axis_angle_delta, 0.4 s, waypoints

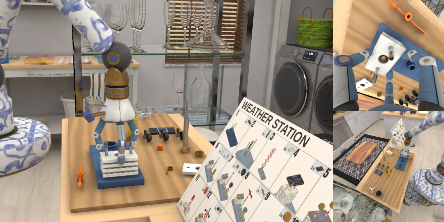R 409 -215 965, 0 -2 -100, -2 100 -2, 66, tips 0 -48 146, 31 22 146, -31 22 146. Base. Camera 281 -1132 1336, 26 93 -27, 96 -26 3

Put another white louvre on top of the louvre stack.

position: 0.0 0.0 0.0; gripper: 7.6; thumb: 0.0 -0.6 0.0; index: 0.6 0.3 0.0; middle: -0.5 0.3 0.0
base: 0.0 0.0 0.0
